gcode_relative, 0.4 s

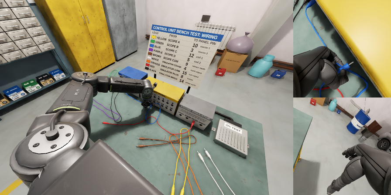R 381 -486 187, 2 5 -100, 87 -50 0, 81, tips 13 -10 103, 18 89 104, 3 90 105, -11 90 102, -24 88 86. L 520 282 33, 17 -56 -81, 2 -82 57, 0, tips 14 -30 90, 15 -47 92, 6 -38 53, -9 -34 48, -18 -34 43. Base. Head 35 46. Camera 119 46 605, 57 40 -72, 57 -82 0

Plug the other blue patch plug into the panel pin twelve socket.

T2 G91 G1 X9.7 Y-0.3 Z0.5 A0.0 B0.0 C0.0 S0.0
